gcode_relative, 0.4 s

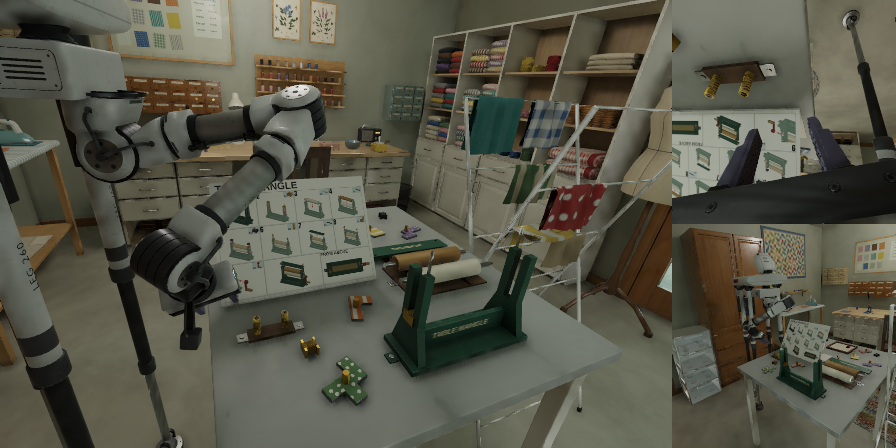R 427 -162 116, 10 64 -77, -95 -16 -25, 52. Base. Camera 542 -687 500, 18 90 -39, 98 -17 6

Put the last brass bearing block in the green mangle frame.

M100 (base) 27.3 -64.5 2.9
